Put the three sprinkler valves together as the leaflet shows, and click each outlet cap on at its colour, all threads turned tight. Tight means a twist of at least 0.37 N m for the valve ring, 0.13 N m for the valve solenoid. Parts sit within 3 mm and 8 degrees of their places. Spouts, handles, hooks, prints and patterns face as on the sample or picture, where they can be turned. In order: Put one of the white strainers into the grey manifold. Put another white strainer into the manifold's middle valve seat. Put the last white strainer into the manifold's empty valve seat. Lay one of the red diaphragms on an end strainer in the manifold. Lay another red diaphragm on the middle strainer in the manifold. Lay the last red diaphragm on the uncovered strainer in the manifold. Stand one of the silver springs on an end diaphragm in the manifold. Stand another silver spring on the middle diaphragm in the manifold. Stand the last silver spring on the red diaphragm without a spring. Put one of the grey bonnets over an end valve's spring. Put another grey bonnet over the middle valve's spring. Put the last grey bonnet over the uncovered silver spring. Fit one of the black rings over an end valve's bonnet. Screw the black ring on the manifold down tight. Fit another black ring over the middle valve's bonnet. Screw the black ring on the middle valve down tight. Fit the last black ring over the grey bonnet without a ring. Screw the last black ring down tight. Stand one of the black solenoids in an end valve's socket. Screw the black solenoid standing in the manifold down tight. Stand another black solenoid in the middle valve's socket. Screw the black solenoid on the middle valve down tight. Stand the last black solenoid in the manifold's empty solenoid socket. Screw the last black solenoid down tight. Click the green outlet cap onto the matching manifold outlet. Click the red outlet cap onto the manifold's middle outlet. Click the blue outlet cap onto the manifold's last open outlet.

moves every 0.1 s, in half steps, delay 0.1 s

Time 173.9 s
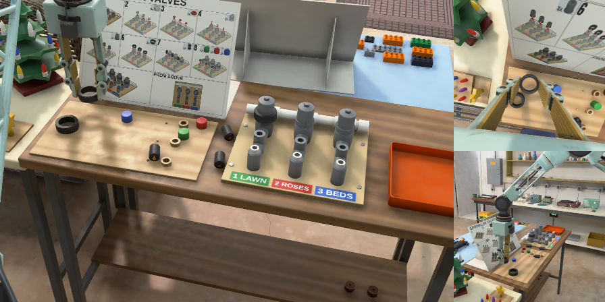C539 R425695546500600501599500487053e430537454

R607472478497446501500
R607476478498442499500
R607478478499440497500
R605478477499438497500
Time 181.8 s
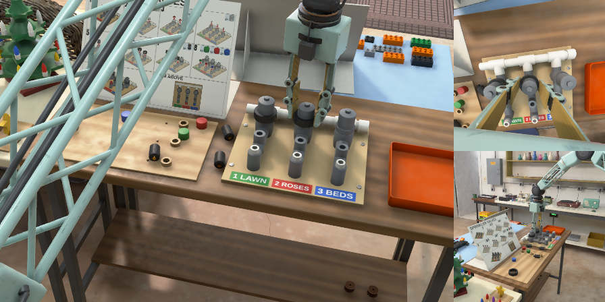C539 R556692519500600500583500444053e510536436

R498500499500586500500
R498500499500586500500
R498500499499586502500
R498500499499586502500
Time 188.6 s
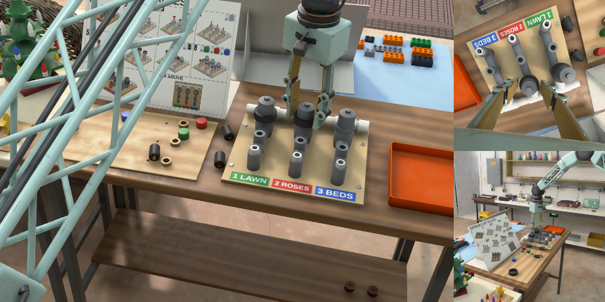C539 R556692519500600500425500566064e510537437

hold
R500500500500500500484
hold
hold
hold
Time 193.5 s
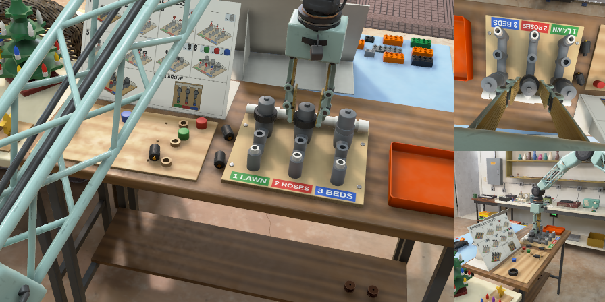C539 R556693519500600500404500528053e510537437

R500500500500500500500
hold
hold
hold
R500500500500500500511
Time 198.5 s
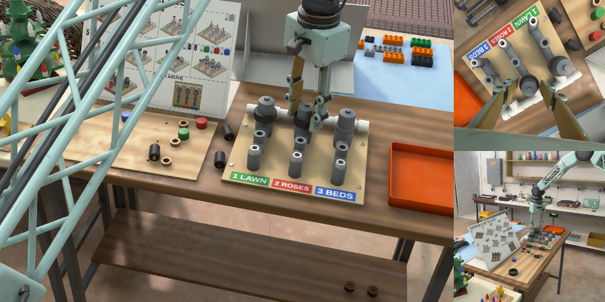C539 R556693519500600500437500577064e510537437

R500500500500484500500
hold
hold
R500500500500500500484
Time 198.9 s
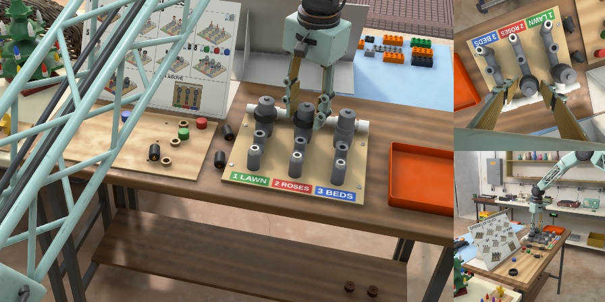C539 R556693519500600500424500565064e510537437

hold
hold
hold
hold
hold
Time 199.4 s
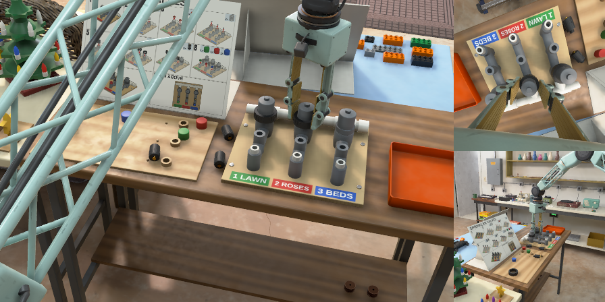C539 R556693519500600500424500565053e510537437

R500500500500500500494
R500500500500518500500
R500500500502546501500
R500500500502568501500
R500500500500578500500
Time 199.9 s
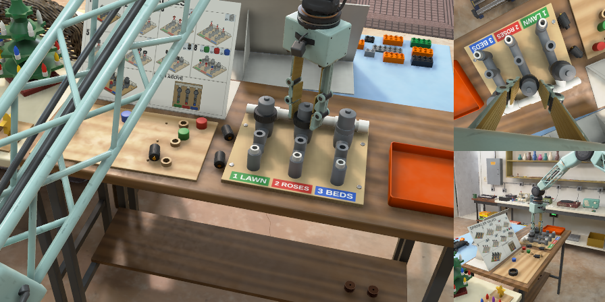C539 R556693519500600500435500576053e510537437

R500500500500584500500
R500502500500586500500
R500502500500586500500
R500502500500584500500
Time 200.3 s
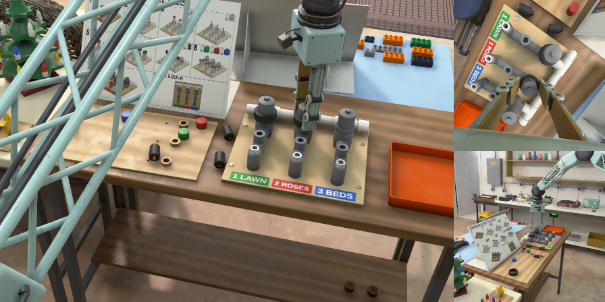C539 R556693519500600500489500599053e510538437

R500502500500584500500
R501502498500586500500
R501502498500586500500
R501502498500586500500
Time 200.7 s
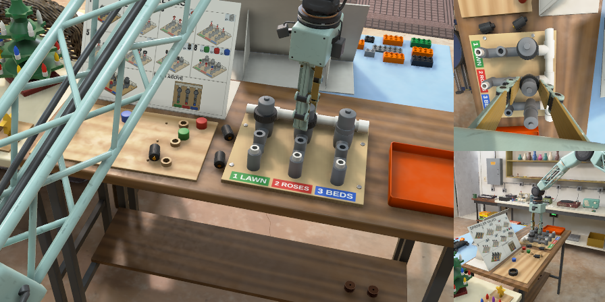C539 R556693519500600500549500587053e510538437

R501502498500586500500
R499502497500586500500
R499502497500586500500
R499502497500584500500
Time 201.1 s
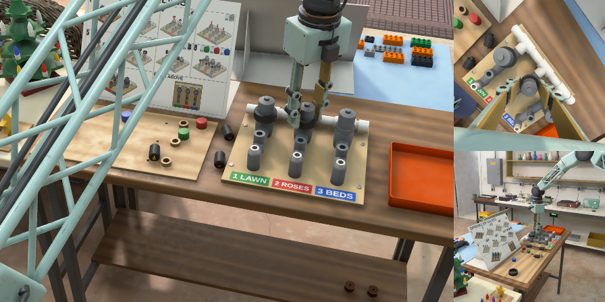C539 R556693519500600500591500542053e510538437

R499502497500584500500
R499502497498586499500
R499502497498586499500
R499502497498586499500
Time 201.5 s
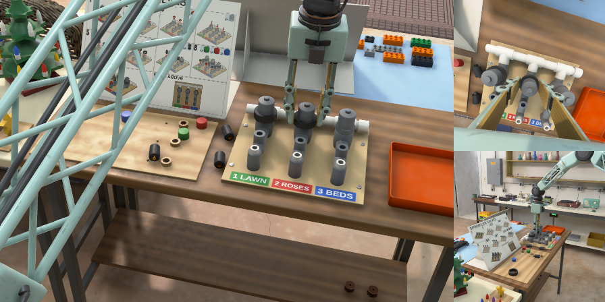C539 R556693519500600500598500481053e511538437

R499502497498584499500
R498502499500586500500
R498502499500586500500
R498502499500584500500
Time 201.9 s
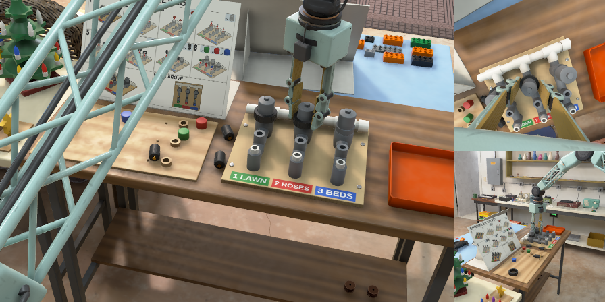C539 R556694519500600500568500427053e511538437

R498502499500584500500
R498502499500586500500
R498502499500586500500
R498502499499586502500
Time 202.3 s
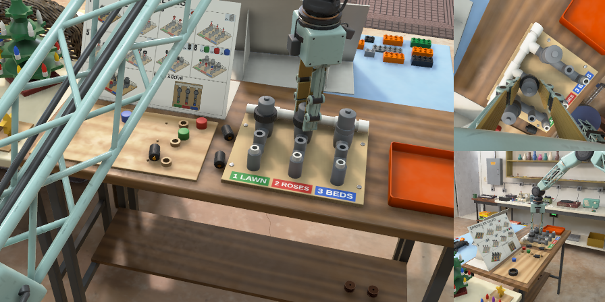C539 R556694519500600500512500401053e510537437

R497502501499586502500
R497502501500586500500
R497502501500584500500
R497502501499584502500
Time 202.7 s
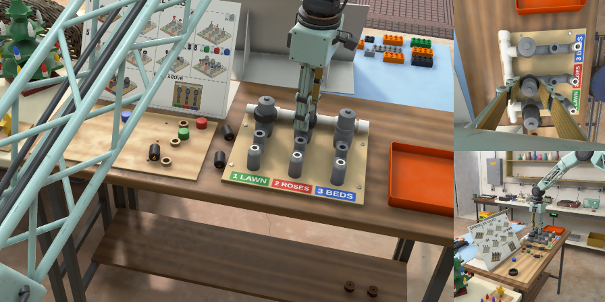C539 R556694519500600500451500413053e510537437

R497502501500586500500
R497502501500586500500
R499502502500578500500
R499502502500566500500
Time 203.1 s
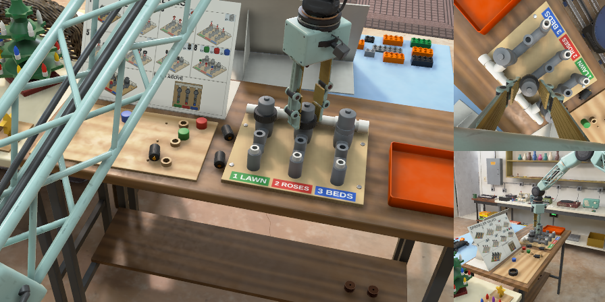C539 R556694519500600500409500458053e510538437

R499502502500556500500
R499502502500552500500
R499502502500552500500
R499502502500552500500
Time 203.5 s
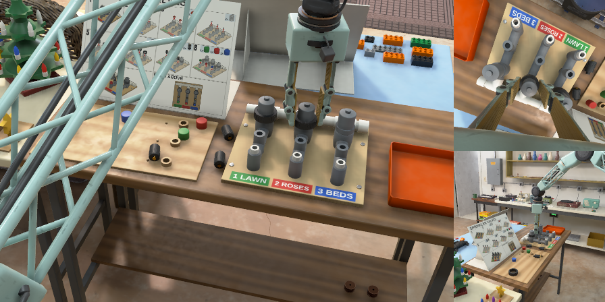C539 R556694519500600500400500501053e510538437

R499502502500542500500
hold
R499502502500506500500
hold
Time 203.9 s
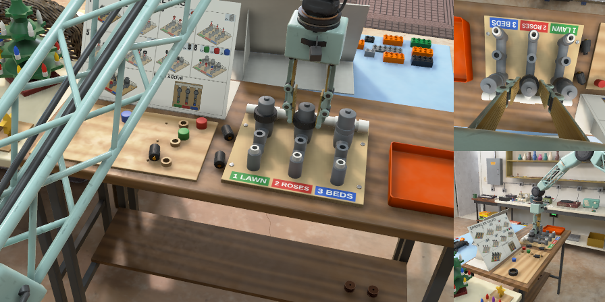C539 R556694519500600500404500529053e510538437

hold
R500502500500498500511
hold
hold
hold
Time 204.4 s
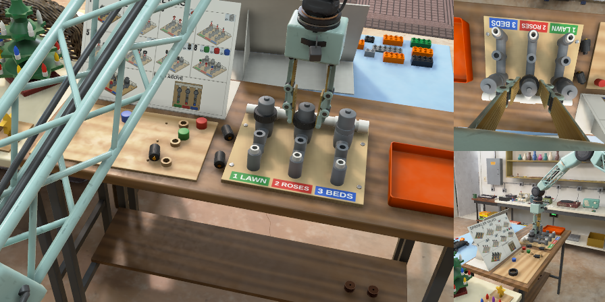C539 R556694519500600500404500529055e510538437

hold
hold
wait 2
R500500500500474500500
R500500500500446500500
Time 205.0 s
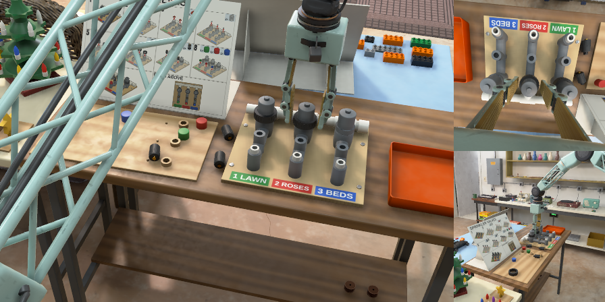C539 R556694519500600500404500529064e510538437

R499500502500426500500
R500500500500420500500
R500500500500416500500
R500500500500416500500
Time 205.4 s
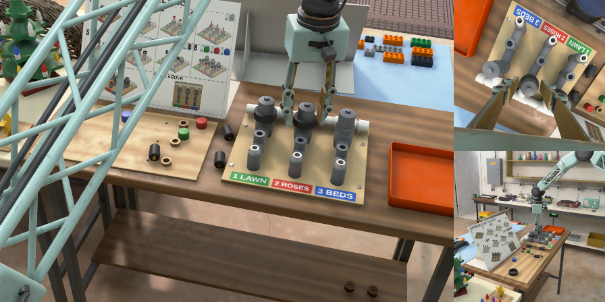C539 R556694519500600500402500482064e510538437

R500500500500416500500
R500500500499416502500
R500500500499416502500
R502500501500416500500
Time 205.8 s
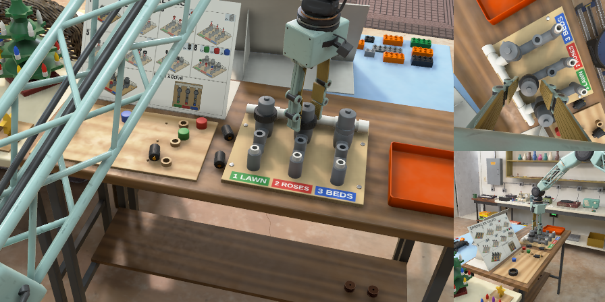C539 R556694519500600500430500428064e510538437

R500500500500416500500
R500498500500416500500
R500500500500416500500
R500500500500416500500
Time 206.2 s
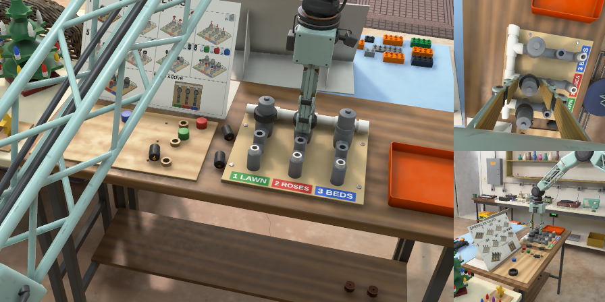C539 R556694519500600500485500401064e510538437

R500500500500418500500
R500500500500430500500
R500500500500444500500
R500500500500468500500
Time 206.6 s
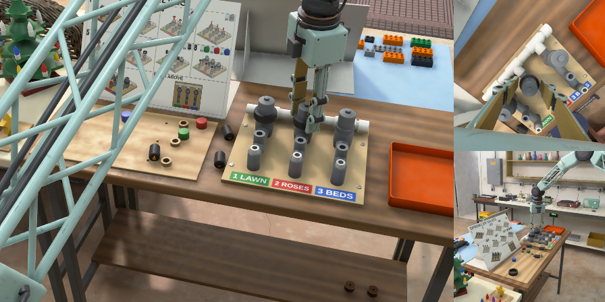C539 R556694519500600500542500409064e510538437

R500500500500488500500
hold
hold
R500500500500500500484
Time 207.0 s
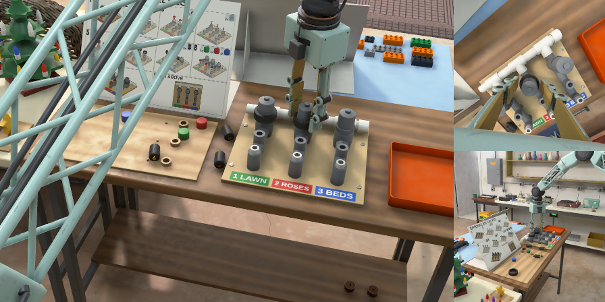C539 R556694519500600500555500416064e510538437

R500500500
hold
hold
hold
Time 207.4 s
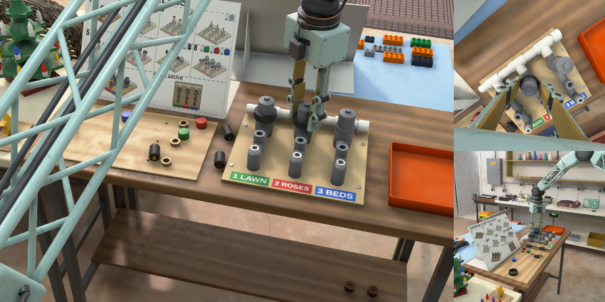C539 R556694519500600500555500417053e510538437

hold
R500500500500502500494
R500500500500520500500
R500500500500544500500
R500500500500564500500
R500500500500574500500
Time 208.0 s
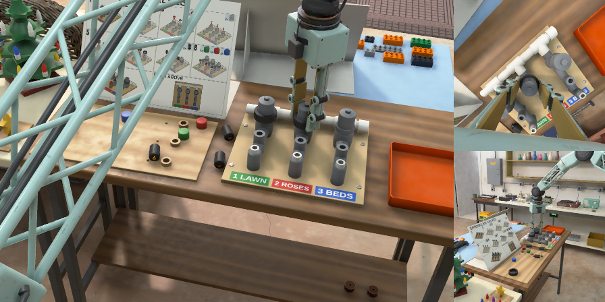C539 R556694519500600500542500409053e510538437

R500500500500580500500
R500500500500584500500
R500500500502588501500
R501500498502586501500
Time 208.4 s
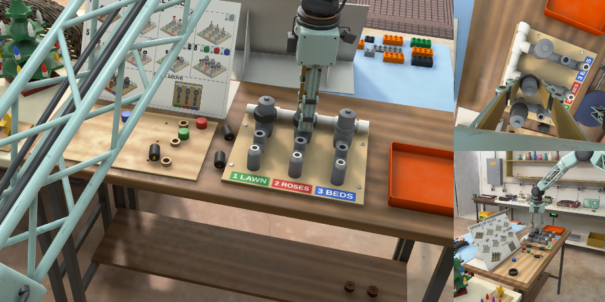C539 R556694519500600500488500401054e510538437

R501500498500578500500
R500500500500568500500
R498500499500560500500
R500500500500560500500
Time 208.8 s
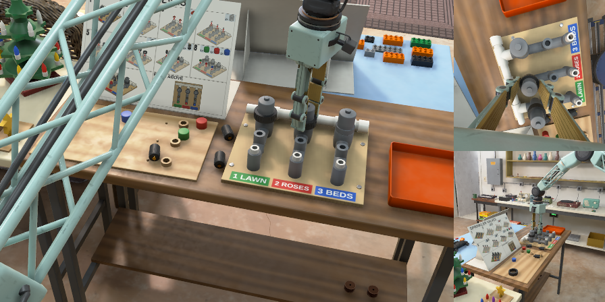C539 R556694519500600500438500421054e511538437

R500500500499562502500
R500500500499560502500
R498500499500540500500
hold
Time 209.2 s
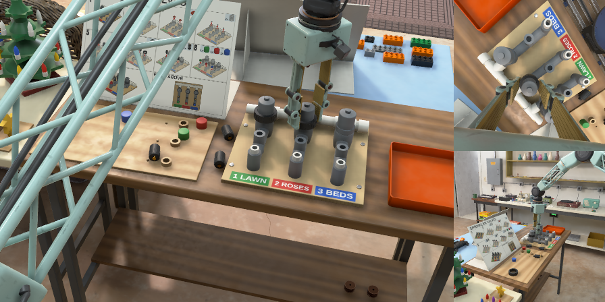C539 R556694519500600500412500453054e511538437

R498500499500506500500
hold
R500500500500504500510
hold
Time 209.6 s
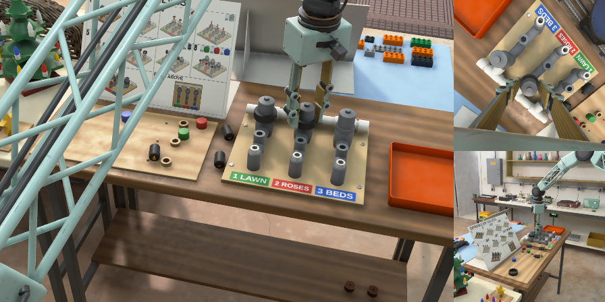C539 R556694519500600501409500460053e511538437

hold
hold
R500500500
hold
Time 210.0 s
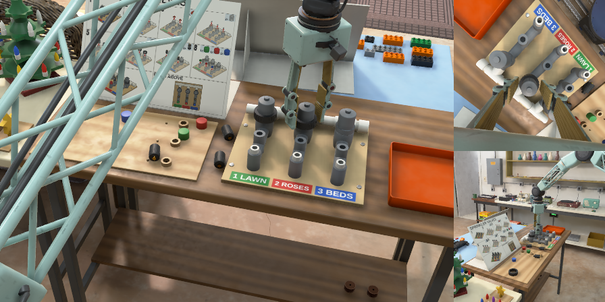C539 R556694519500600500408500461064e510538437

hold
R500500500500500500482
hold
hold
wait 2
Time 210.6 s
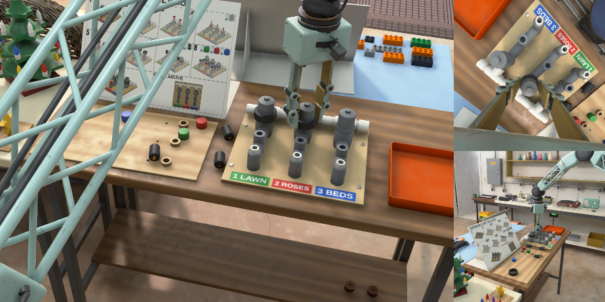C539 R556694519500600500408500461054e511538437

hold
R498500499500502500490
R498500499500510500500
R498500499500522500500
R498500499500542500500
R498500499499556502500
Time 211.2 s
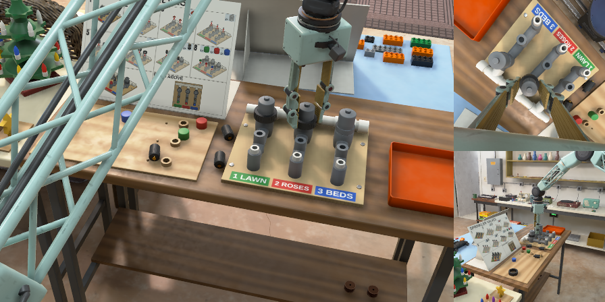C539 R556694519500600501406500466053e510538437

R498500499499562502500
R498500499500562500500
R498500499500566500500
R500500500500556500500
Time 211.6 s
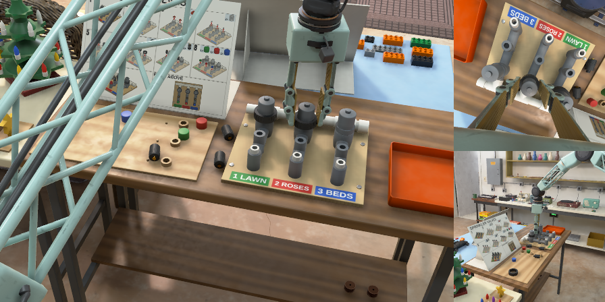C539 R556694519500600500400500504054e510538437

R500500500499532502500
R500500500500512500500
hold
hold
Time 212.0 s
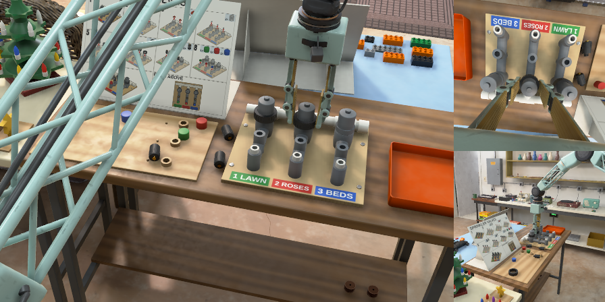C539 R556694519500600500403500526052e510538437

R500500500500506500511
hold
hold
R500500500500506500500
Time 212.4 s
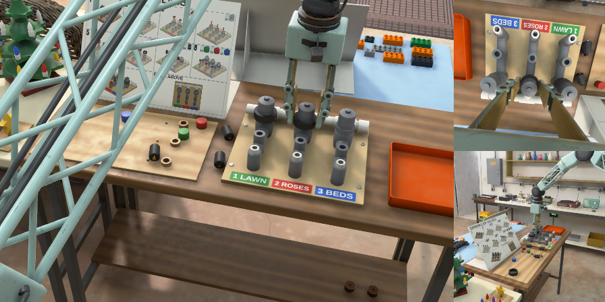C539 R556694519500600500404500527056e510538437

hold
hold
hold
hold
R500488500500500500505
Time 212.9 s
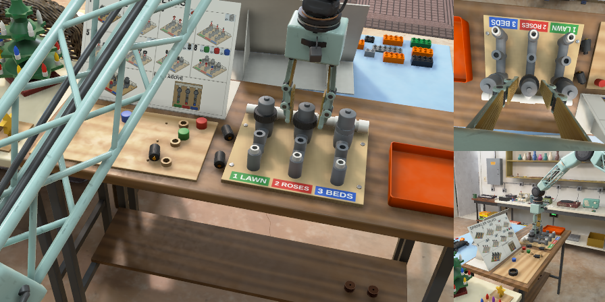C539 R556694519500600500404500529064e510538437

R500474500
R500450500
R497434501
R488430499500494500500
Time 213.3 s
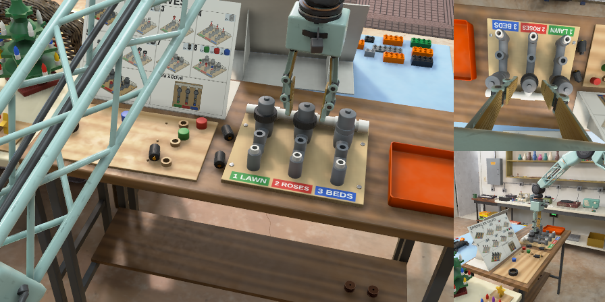C539 R556687519500600501404500529069e510535435

R474438502499484502500
R445460504497468501500
R413476507497454501500
R390490506498444499500
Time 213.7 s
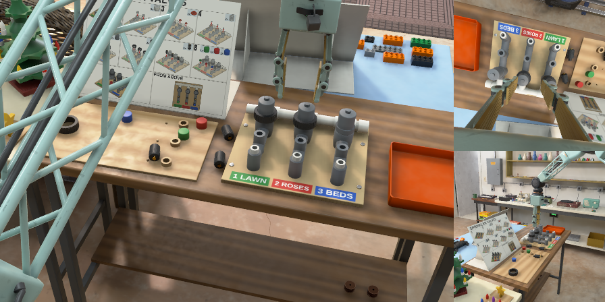C539 R548676520500600500401500513069e505526432

R386498508500438500500
R383504508499434502500
R385506509499432502500
R386508508499432502500
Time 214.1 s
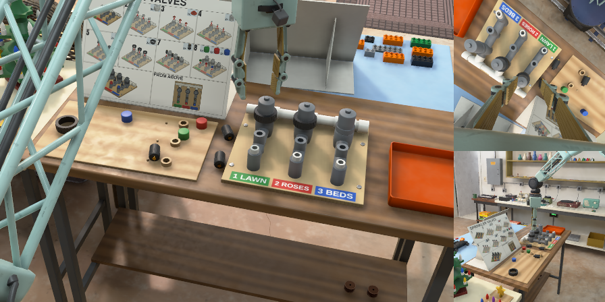C539 R524676521501600501405501468069e491519434

R392510507499432502500
R395514506498432503500
R396514507498432503500
R396516507498432503500
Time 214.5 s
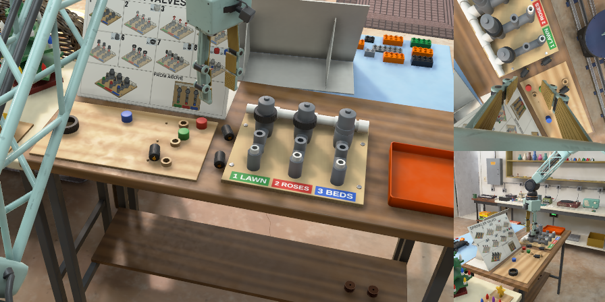C539 R501678523501600500433501426069e478516436

R396516507499432502500
R399518507501432503500
R400516505501432503500
R399516507501432503500
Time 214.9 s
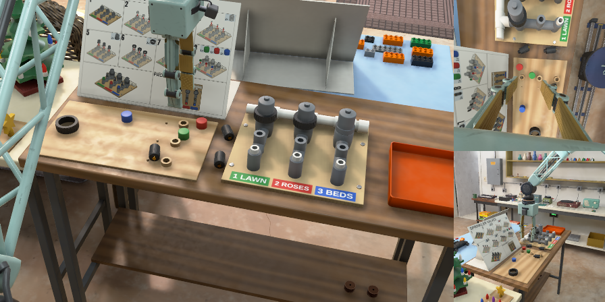C539 R480681524501600500477500403069e465516439

R395516506499432502500
R395516506499432502500
R393518508499432502500
R393518508501432503500
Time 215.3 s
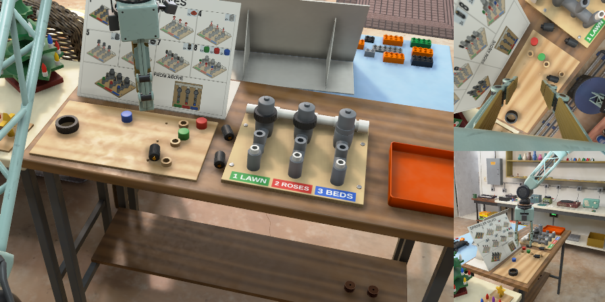C539 R458685525501600500526499404069e452517441

R389518507501432503500
R387520506501432503500
R386520508499434502500
R391520508499440502500
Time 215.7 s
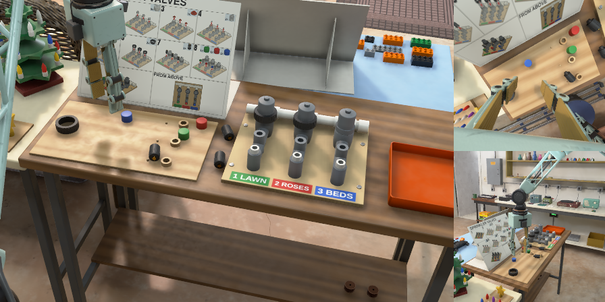C539 R435689527501600500570499428069e438520444

R396522507501446503500
R413526507501458503500
R435528504501470503500
R460528502499484504500
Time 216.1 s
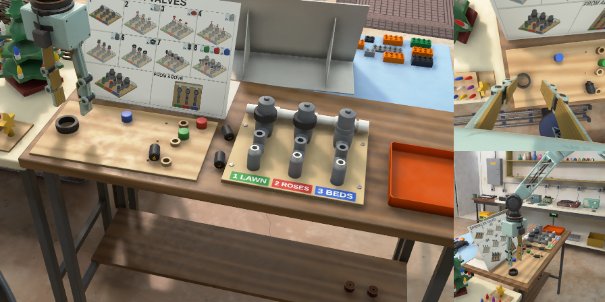C539 R415694528502600500591498458069e425524446

R481522499
R494514501
hold
hold
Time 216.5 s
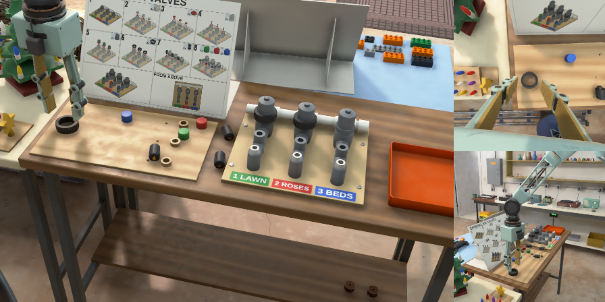C539 R411698528500600499592499462069e422528448

hold
R500512500502500501500
R502526501
R502538501
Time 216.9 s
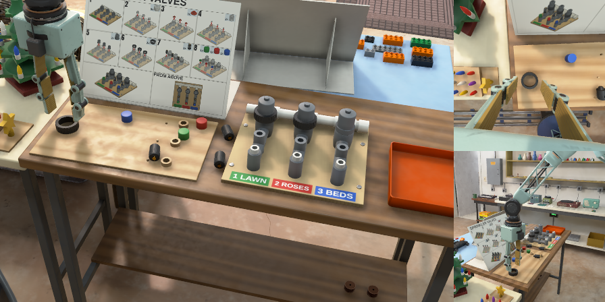C539 R411699528500600500592500462069e422528448

R500540500
R498532499
R500522500
R500508500
